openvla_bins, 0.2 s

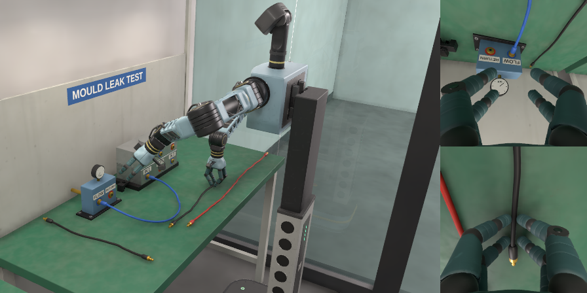R -23 168 2057, -6 92 38, -89 -22 39, 6, tips 19 -10 131, 19 12 131, -19 13 131, -19 -13 131. L -351 96 1666, -68 64 34, -17 31 -93, 45, tips 18 31 131, 19 -31 131, -19 -31 131, -19 30 131. Base. Camera 948, 7 -92 -38

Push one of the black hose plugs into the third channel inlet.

128 128 128 128 128 128 0 128 130 128 128 126 128 128 126 128 128 130 128 128 128 128 128 128 128 103 128 128 128 128 128 128 128 128 128 128 128 128 128 128 128
